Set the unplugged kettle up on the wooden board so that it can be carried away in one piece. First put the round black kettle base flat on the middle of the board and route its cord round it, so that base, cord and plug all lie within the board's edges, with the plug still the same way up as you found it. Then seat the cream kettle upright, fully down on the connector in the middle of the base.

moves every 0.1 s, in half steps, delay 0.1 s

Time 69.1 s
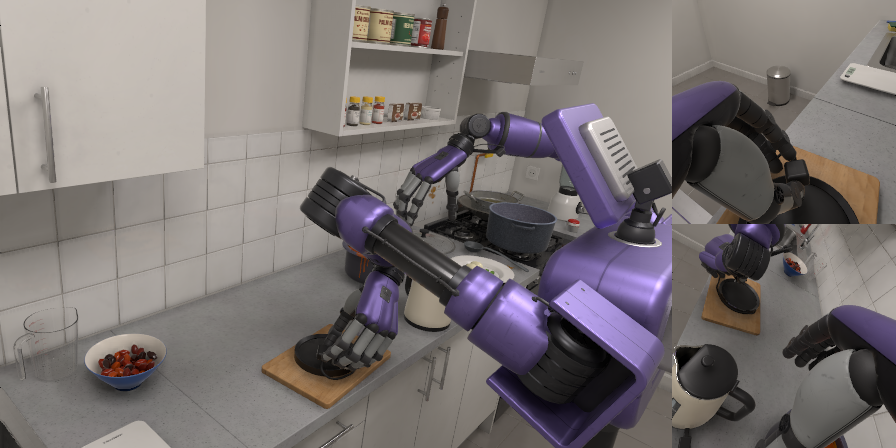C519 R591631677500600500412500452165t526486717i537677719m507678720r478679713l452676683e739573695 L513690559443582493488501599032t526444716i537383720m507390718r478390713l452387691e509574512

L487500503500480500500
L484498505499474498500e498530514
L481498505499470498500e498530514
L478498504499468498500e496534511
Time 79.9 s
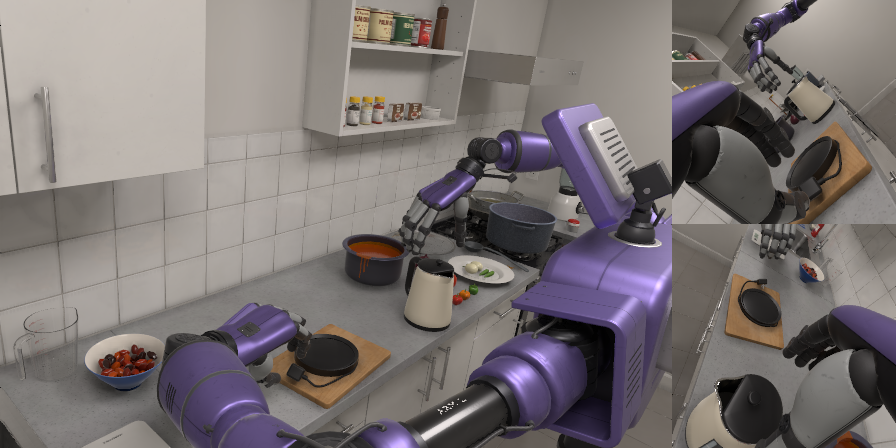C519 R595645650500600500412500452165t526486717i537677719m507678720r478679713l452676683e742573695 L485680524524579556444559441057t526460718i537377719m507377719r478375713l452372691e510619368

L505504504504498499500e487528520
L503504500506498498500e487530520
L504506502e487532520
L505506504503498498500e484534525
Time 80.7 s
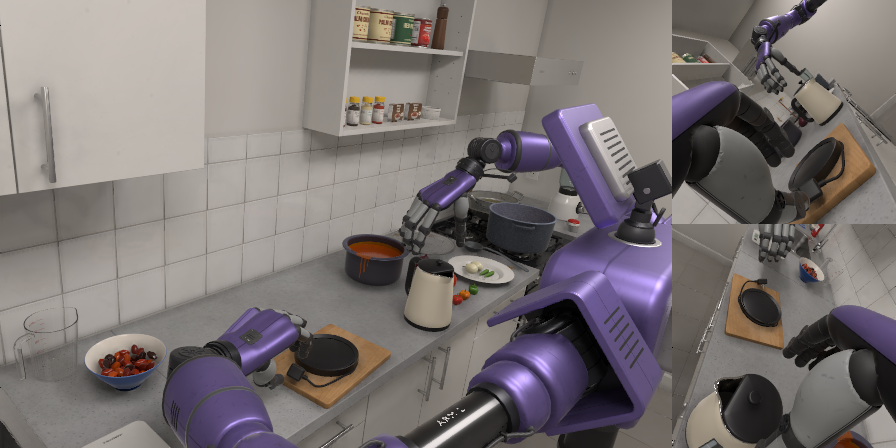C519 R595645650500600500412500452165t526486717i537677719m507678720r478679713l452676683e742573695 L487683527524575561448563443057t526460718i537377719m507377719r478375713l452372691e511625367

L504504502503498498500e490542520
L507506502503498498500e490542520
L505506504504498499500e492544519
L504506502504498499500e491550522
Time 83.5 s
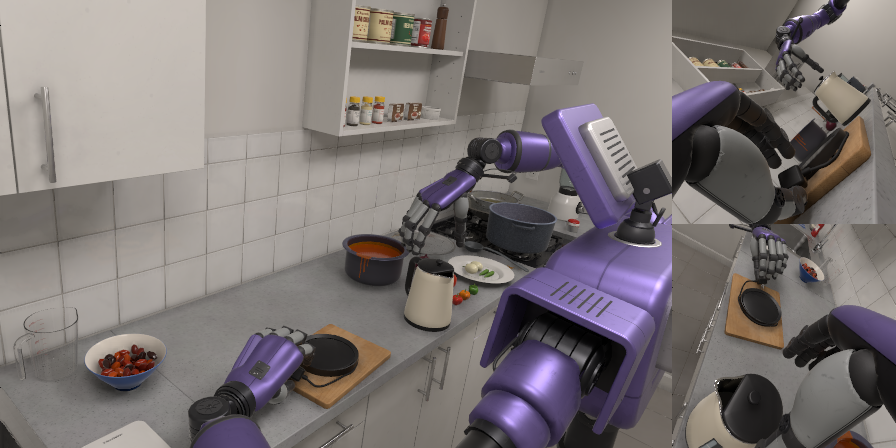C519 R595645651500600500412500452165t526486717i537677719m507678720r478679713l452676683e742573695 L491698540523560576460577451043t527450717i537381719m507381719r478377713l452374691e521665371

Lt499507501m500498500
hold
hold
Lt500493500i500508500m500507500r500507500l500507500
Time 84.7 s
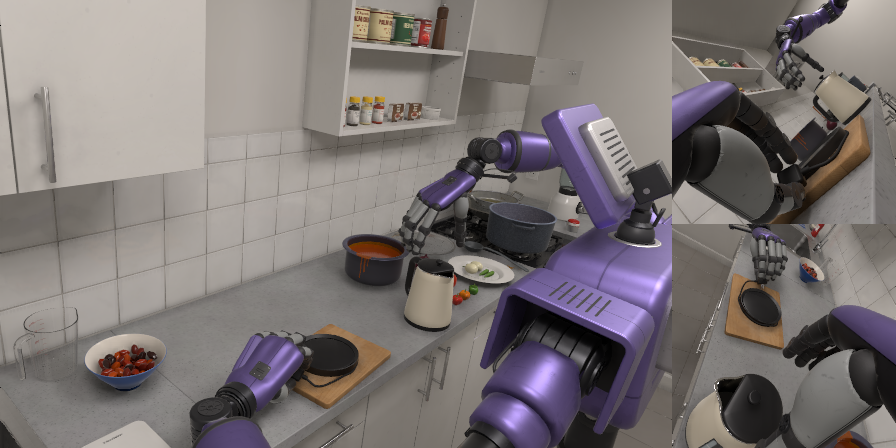C519 R595645651500600500412500452165t526486717i537677719m507678720r478679713l452676683e742573695 L491699540523560576460578451031t526446717i537390720m507389719r478394713l452391691e522667371

Lm501505498r500501500l500501500
Li500511497
hold
hold
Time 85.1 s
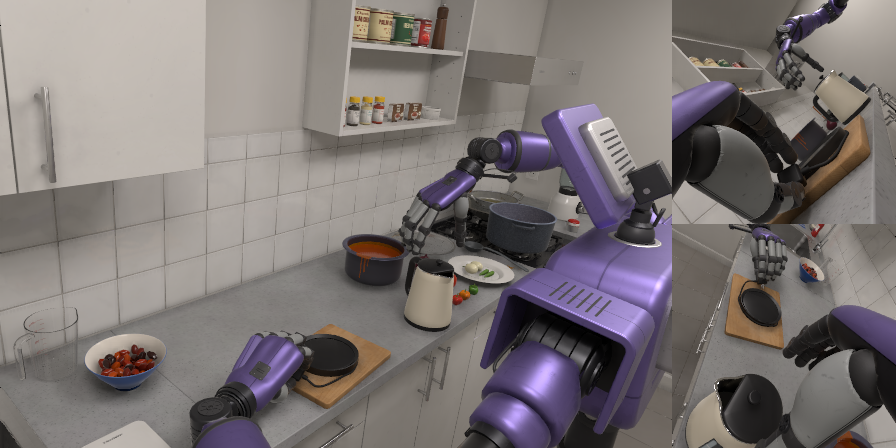C519 R595645651500600500412500452165t526486717i537677719m507678720r478679713l452676683e742573695 L491699540523560576460577451030t526446717i537390719m507389719r478395713l452392691e522667371

L503496498497500502500e491516524
L504492499492500503500e489510521
L504486502488498507500
L506484501481494512500
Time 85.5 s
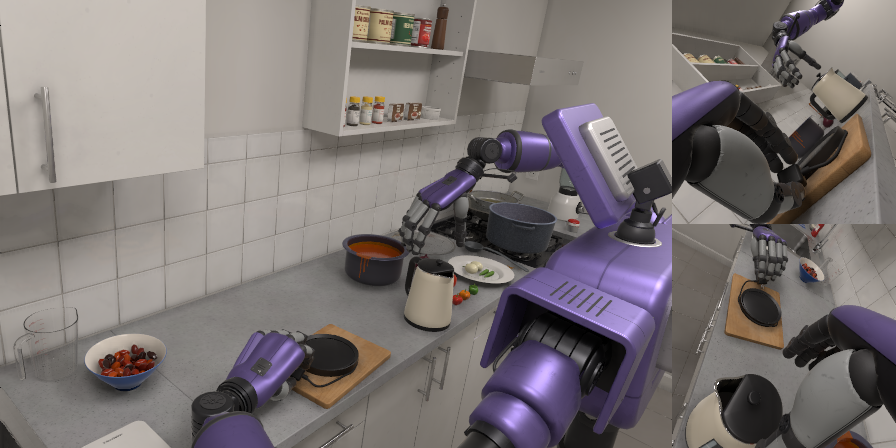C519 R595645650500600500412500452165t526486717i537677719m507678720r478679713l452676683e742573695 L491698540522564574459575447030t526446717i537390719m508389719r478395713l452392691e522667371

L508478504475492517500
L511474504472492519500
L510476503473492518500
L508478504478492517500
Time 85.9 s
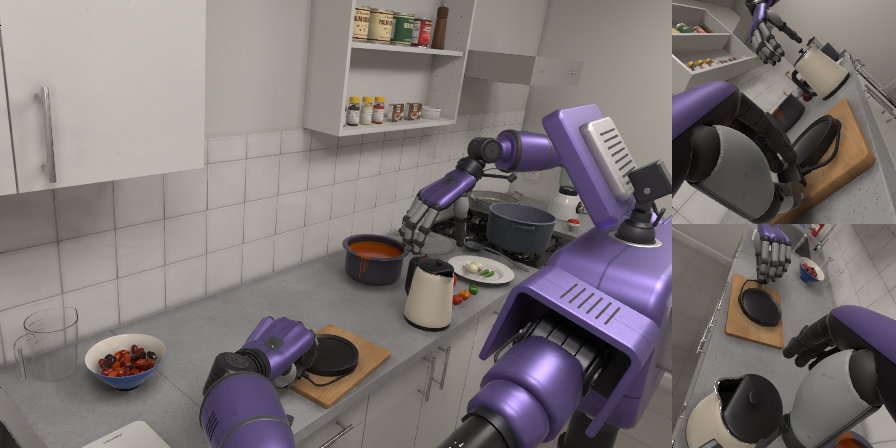C519 R595645651500600500412500452165t526486717i537677719m507678720r478679713l452676683e742573695 L492696542511581558454556431030t526446717i537390719m508389719r478395713l452392691e516650369

L509480506481492517500
L513482507479490519500e477506533
L513482510477490520500
L513484510479492519500
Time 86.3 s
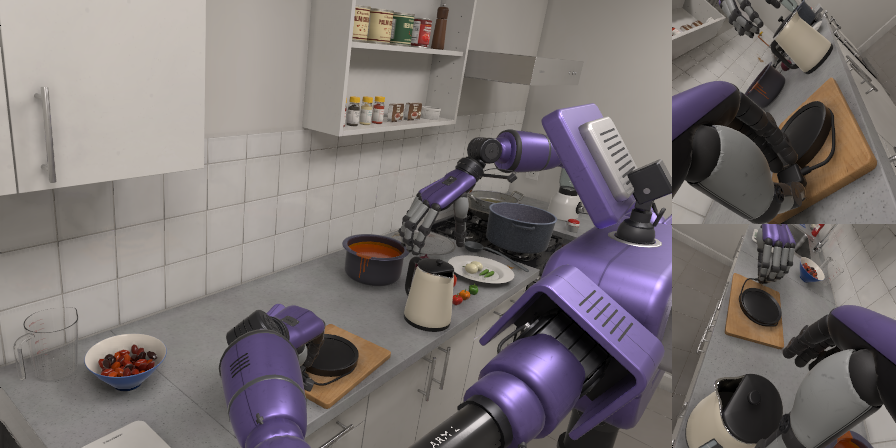C519 R595645650500600500412500452165t526486717i537677719m507678720r478679713l452676683e742573695 L493694543495593536454530416030t526446717i537390719m508389719r478395713l452392691e509641374

L511484511481492517500
L513488513478492517500
L514488515476490518500
L514490515475490519500
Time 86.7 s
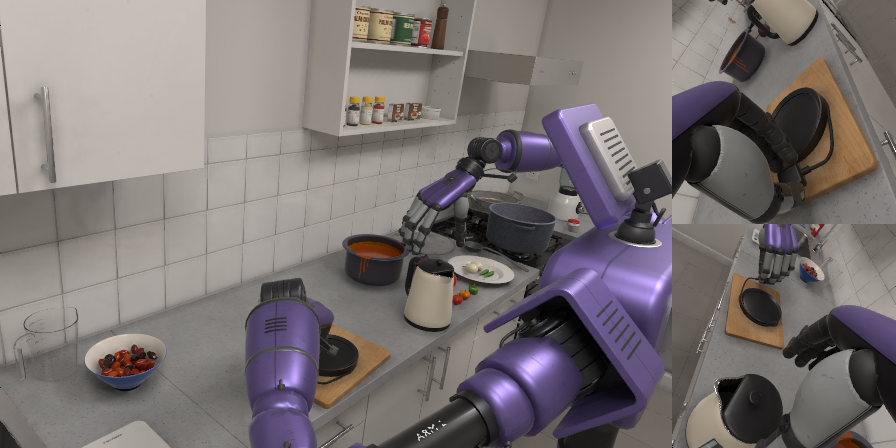C519 R595645650500600500412500452165t526486717i537677719m507678720r478679713l452676683e742573695 L494693544483597518457509410030t526446717i537390719m508389719r478395713l452392691e504643382

L513492513476492521500
L514492515475492519500
L514492515475490519500
L512494516473490521500t502485496
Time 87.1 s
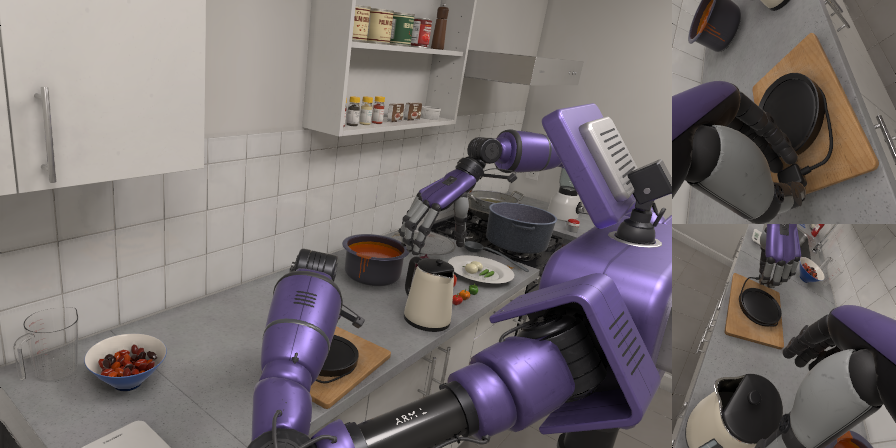C519 R595645650500600500412500452165t526486717i537677719m507678720r478679713l452676683e742573695 L495692546469595495466484407030t526446717i537390719m508389719r478395713l452392691e495648402

L512496516472490519500
L513496513472490519500
L513498513473490521500
L511498514473488521500e486488624
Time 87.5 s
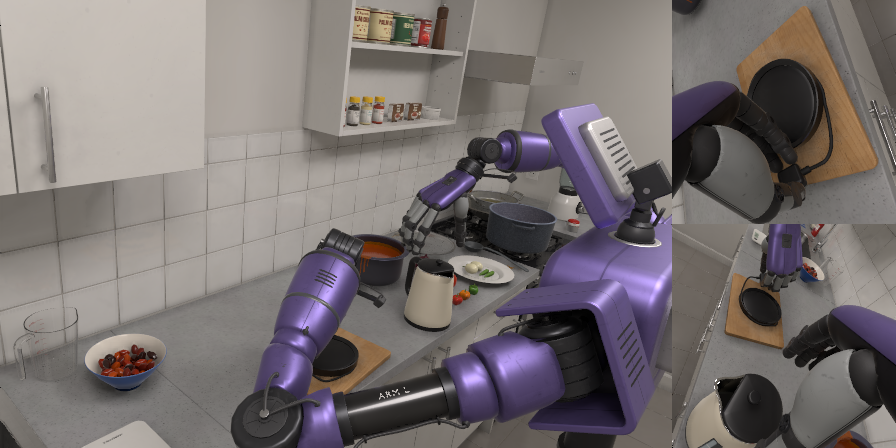C519 R595645651500600500412500452165t526486717i537677719m507678720r478679713l452676683e742573695 L496691547458586471479460411030t526446717i537390719m508389719r478395713l452392691e489650427

L511500514472488519500e487468618
L511500514472488519500e489456611
L510502513475490517500e494454598
L507500510479492516500e499454584
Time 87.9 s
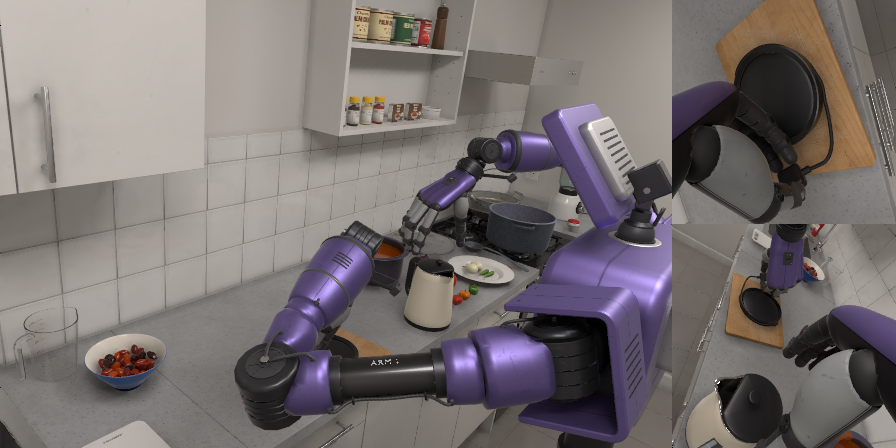C519 R595645651500600500412500452165t526486717i537677719m507678720r478679713l452676683e742573695 L497691549452571448496439421030t526446717i537391719m508389719r478395713l452392691e486643451

L505500506486494511500e501460560
L505498504493496508500e501472537
L504498502498500504500
hold
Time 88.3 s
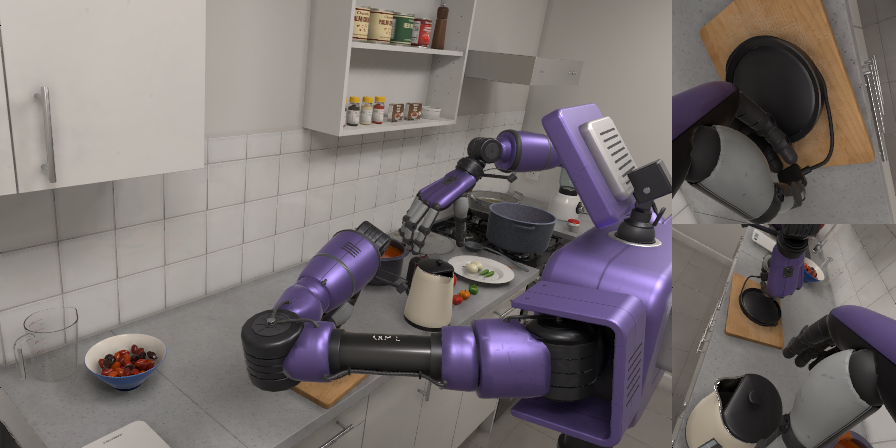C519 R595645651500600500412500452165t526486717i537677719m507678720r478679713l452676683e742573695 L497690550449560438506430428030t526446717i537391719m508389719r478395713l452392691e485633465

hold
hold
hold
L502498496503502498500e499488498
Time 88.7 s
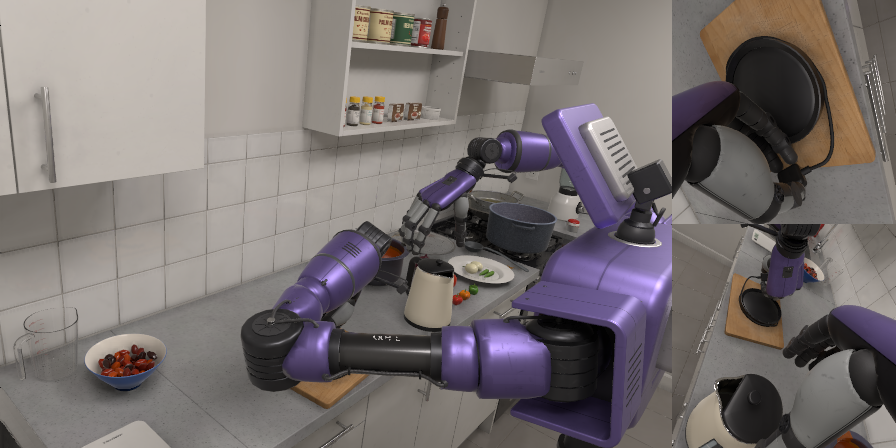C519 R595645650500600500412500452165t526486717i537677719m507678720r478679713l452676683e742573695 L497691550449560439505431428030t526446717i537391719m508389719r478395713l452392691e485633465

L502496496505504494500e496478488
L500492497509508488500e493472470
L498492497512512483500e491466452
L496492495517514479500e491468432
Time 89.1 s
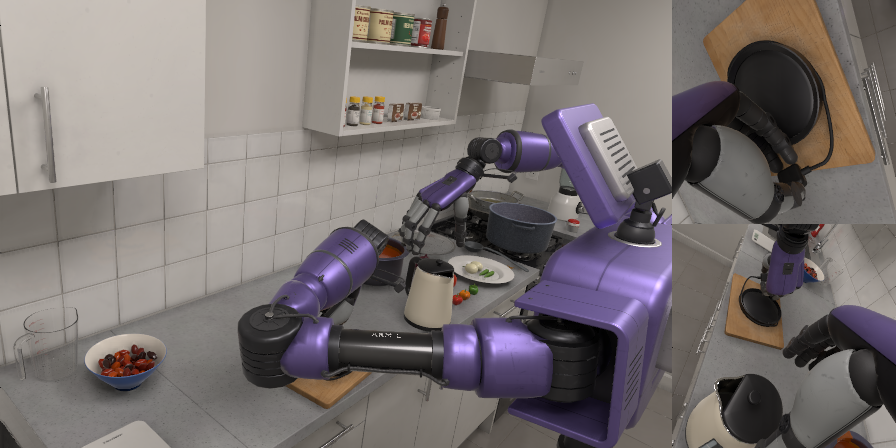C519 R595645651500600500412500452165t526486717i537677719m507678720r478679713l452676683e742573695 L497690550450567445495434425030t526446717i537391719m508389719r478395713l452392691e483626457

L495490494521514474500e495490421
L492490493523514470500
L491492494523514470500
L491496494521514471500e507536437
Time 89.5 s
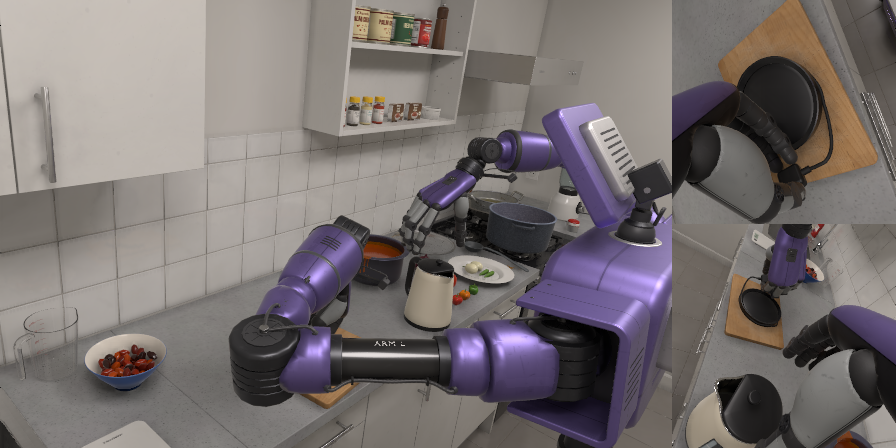C519 R595645650500600500412500452165t526486717i537677719m507678720r478679713l452676683e742573695 L496690551457581460476447418030t526446717i537390719m508389719r478395713l452392691e483624443

L489498496518514471500e508538448
L488500497515512471500
L486502498515512471500
L487504500514510469500
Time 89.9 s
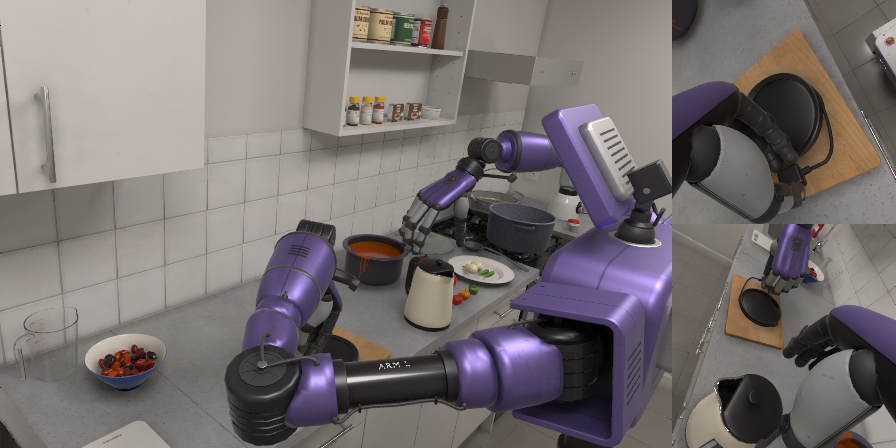C519 R595645650500600500412500452165t526486717i537677719m507678720r478679713l452676683e742573695 L495691552473593476456466417030t526446717i537390719m508389719r478395713l452392691e485629427

L486506501513510470500
L487506503511508474500
L490506500509504478500
L493502500506502485500
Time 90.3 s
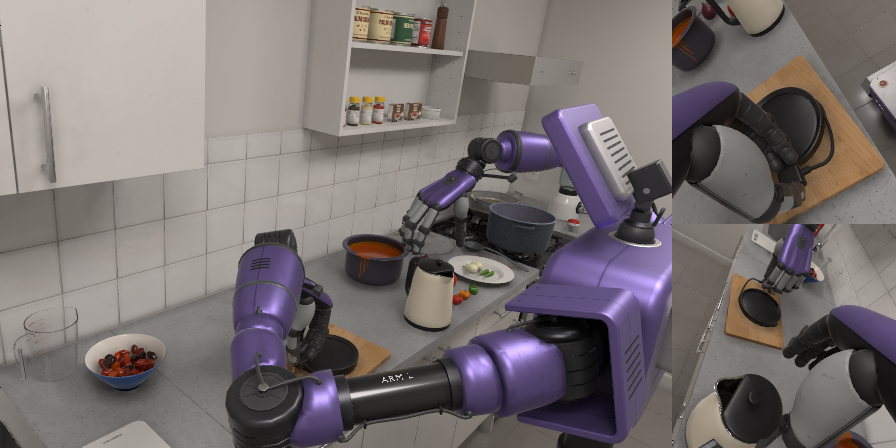C519 R595645651500600500412500452165t526486717i537677719m507678720r478679713l452676683e742573695 L493692553493599487443486419030t526446717i537390719m508389719r478395713l452392691e487634420

L497500500502502493500
hold
L503500500
hold
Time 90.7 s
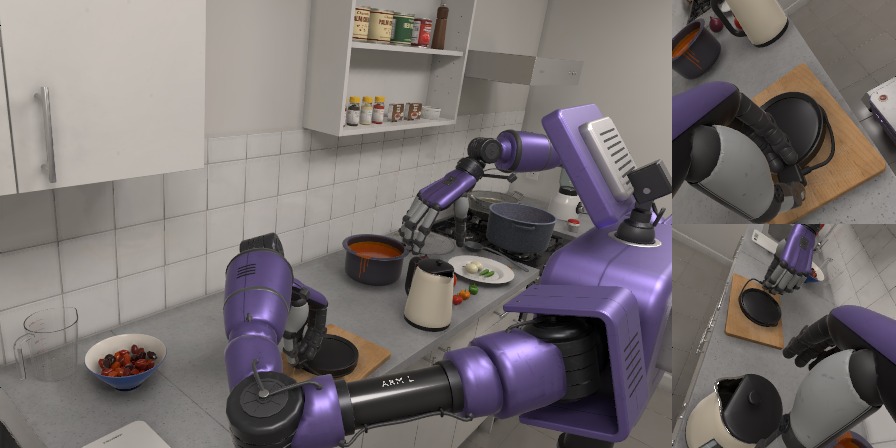C519 R595645651500600500412500452165t526486717i537677719m507678720r478679713l452676683e742573695 L493693553499599490441491419030t526446717i537390719m508389719r478395713l452392691e487636419

Lt503485496i499510498m499505499
hold
hold
L504498499
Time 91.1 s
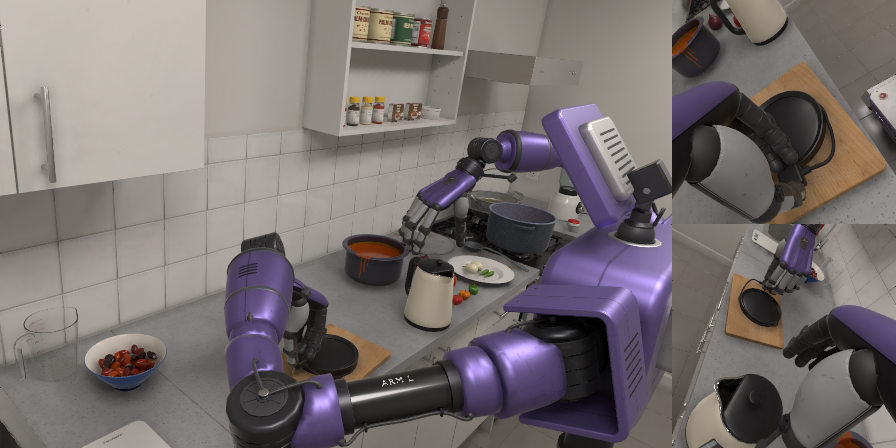C519 R595645651500600500412500452165t526486717i537677719m507678720r478679713l452676683e742573695 L493693553498599489442490419030t527446717i537390720m506389719r478395713l452392691e487636419

L504502499498500501500
L506504501
L504502502498500501500
L504500502497500502500
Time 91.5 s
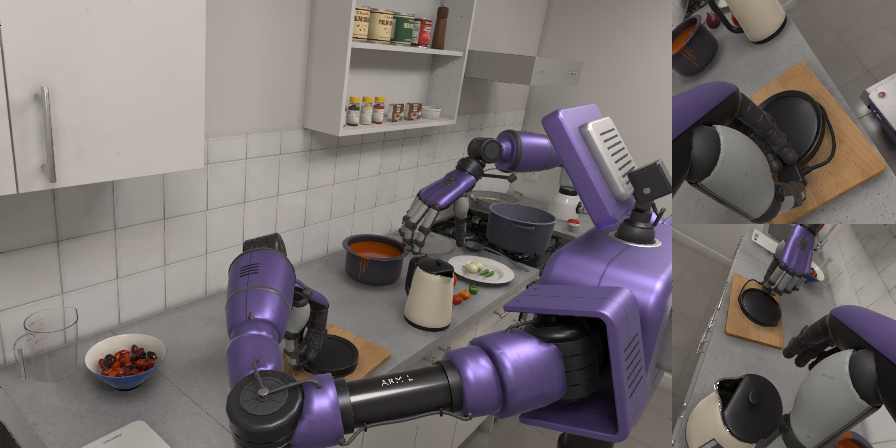C519 R595645651500600500412500452165t526486717i537677719m507678720r478679713l452676683e742573695 L494694553497599488442489420030t527446717i537390720m506390719r478395713l452392691e487636420

L504500499
L504500499t501489497i500508497m500503498
Lt500496499i500503499m500501499
Lt500501500i500499500m500499500r500499500l500499500
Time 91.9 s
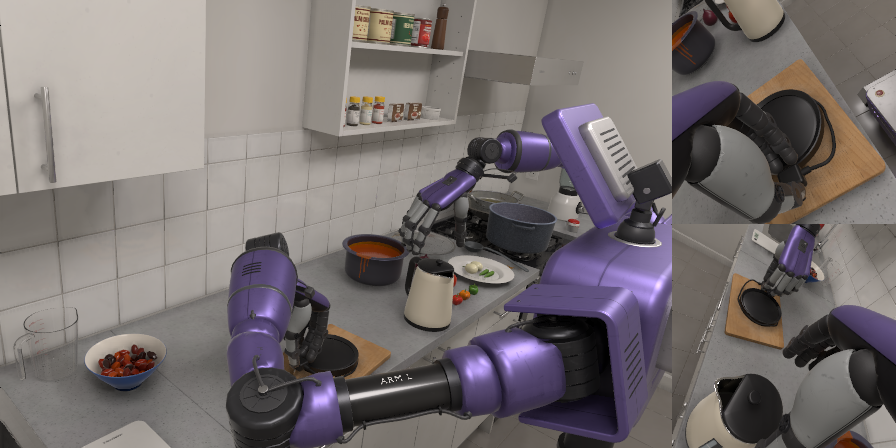C519 R595645651500600500412500452165t526486717i537677719m507678720r478679713l452676683e742573695 L494694554497599487442487420030t527447717i537390720m506390719r478395713l452392691e487636421

Lt500502500i500497500m500498500r500497500l500497500
Lt500503500i500496500m500496500r500496500l500496500
Lt500504500i500496500m500496500r500495500l500495500
Lt500504500i500494500m500496500r500489500l500490500
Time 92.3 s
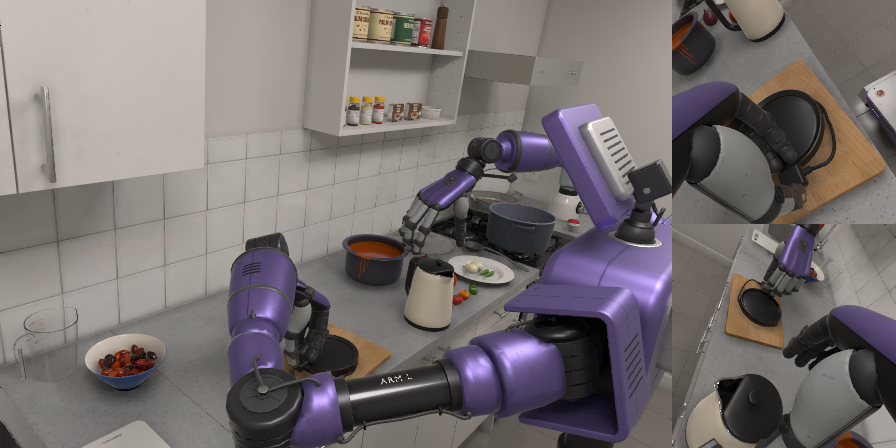C519 R595645651500600500412500452165t526486717i537677719m507678720r478679713l452676683e742573695 L494694554497599487442487420037t527450718i537387720m506386719r478392713l452388691e487636421

Li500496500
Li500498500
Lm501499500
hold
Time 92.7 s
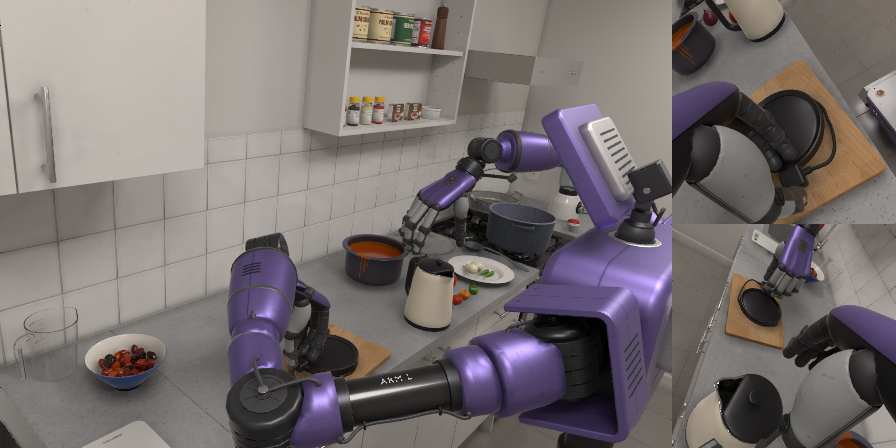C519 R595645651500600500412500452165t526486717i537677719m507678720r478679713l452676683e742573695 L494694554497599487442487420044t527453717i537382720m507383719r478382713l452379691e487636421

hold
hold
hold
hold
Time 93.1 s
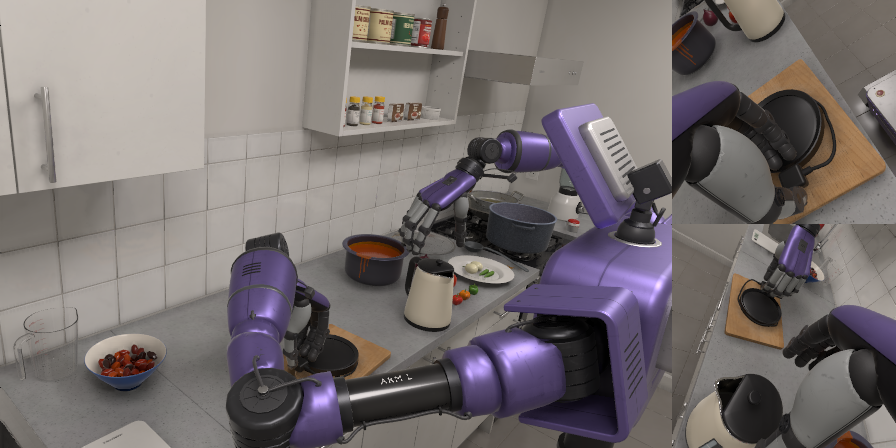C519 R595645651500600500412500452165t526486717i537677719m507678720r478679713l452676683e742573695 L494694554497599487442487420044t527453717i537382720m507383719r478382713l452379691e487636421

hold
hold
hold
hold
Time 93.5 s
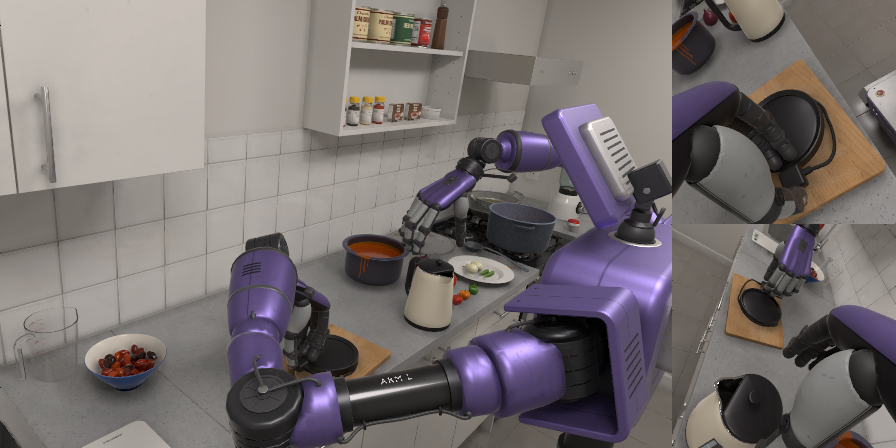C519 R595645651500600500412500452165t526486717i537677719m507678720r478679713l452676683e742573695 L494694554496599487442487420044t527453717i537382720m507383719r478382713l452379691e487636421

hold
hold
hold
hold
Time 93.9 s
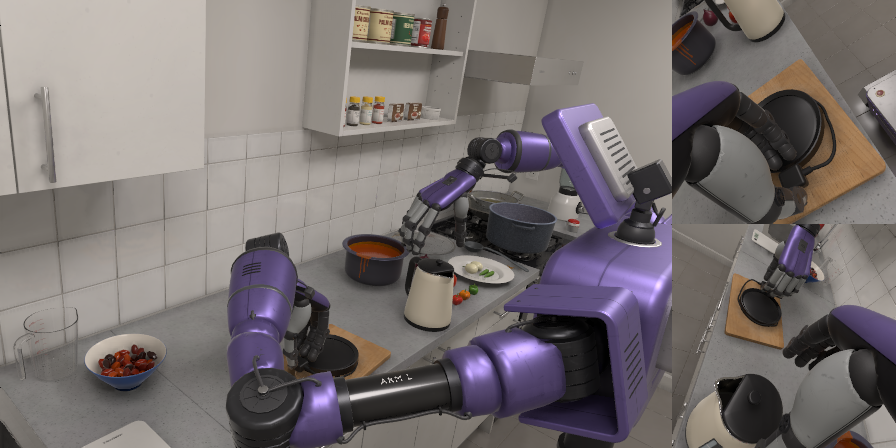C519 R595645651500600500412500452165t526486717i537677719m507678720r478679713l452676683e742573695 L494694554496599487442487420044t527453717i537382720m507383719r478382713l452379691e487636421

hold
hold
hold
hold
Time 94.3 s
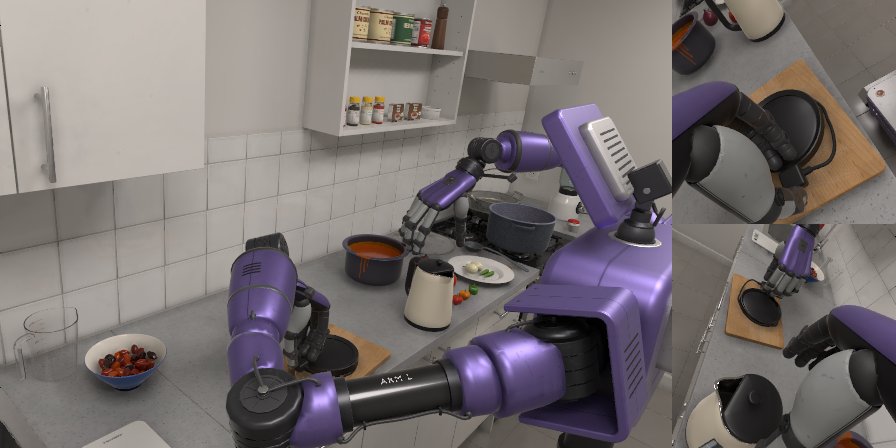C519 R595645651500600500412500452165t526486717i537677719m507678720r478679713l452676683e742573695 L494694554497599487442487420044t527453717i537382720m507383719r478382713l452379691e487636421

hold
hold
hold
hold
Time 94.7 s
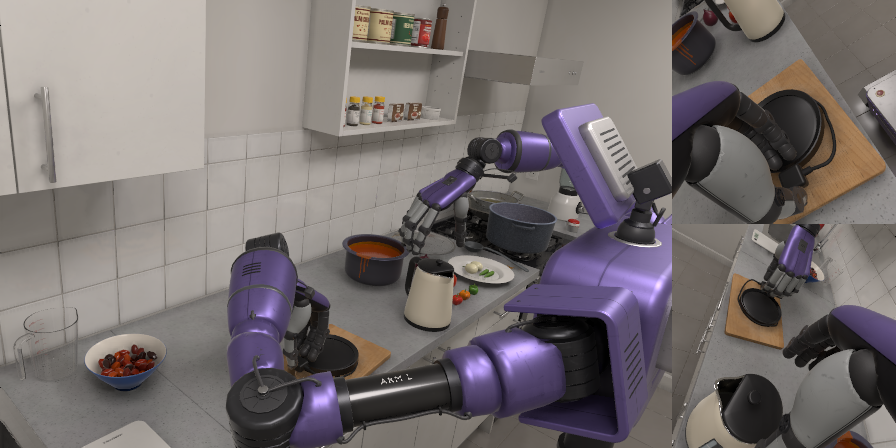C519 R595645651500600500412500452165t526486717i537677719m507678720r478679713l452676683e742573695 L494694554497599487442487420044t527453717i537382720m507383719r478382713l452379691e487636421

hold
hold
L502494499t500501500l500499500
L502490499t500503500i500498499m500497500r500497500l500496500
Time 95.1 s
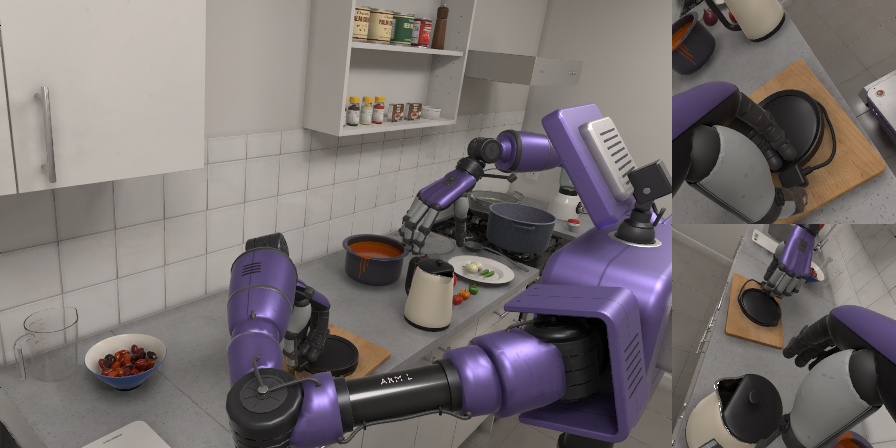C519 R595645651500600500412500452165t526486717i537677719m507678720r478679713l452676683e742573695 L494694554497599487442487420044t527453717i537382720m507383719r478382713l452379691e487636421

L502480499
L500470497504500499500t500504500i500496500m500496500r500496500l500496500
L498456491506500498500t500504500i500496500m500497500r500496500l500497500
L495446484508500497500t500504500i500496500m500496500r500496500l500496500e499488498
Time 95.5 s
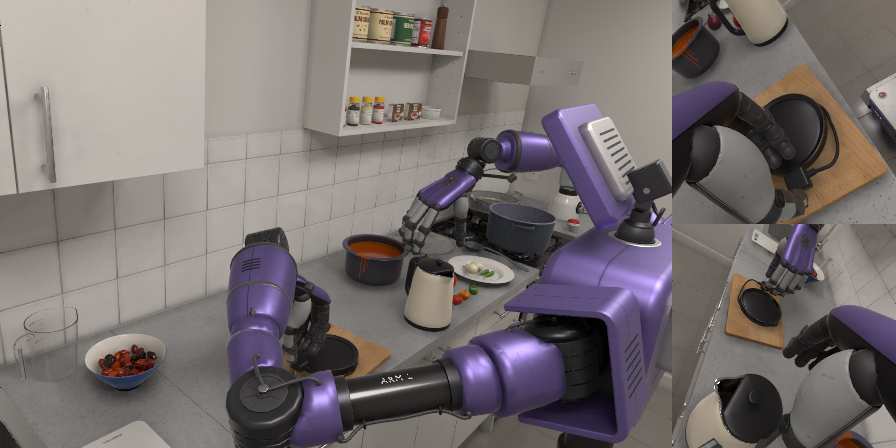C519 R595645651500600500412500452165t526486717i537677719m507678720r478679713l452676683e742573695 L494689554497599489442489419051t526457717i537379719m507379719r478378713l452375691e487635421

L485440471509502496500t500503500i500497500
R503500498 L480436457511506494500t500502500l500498500
R503506498 L471440439509508496500
R502516496 L464448427505508496500
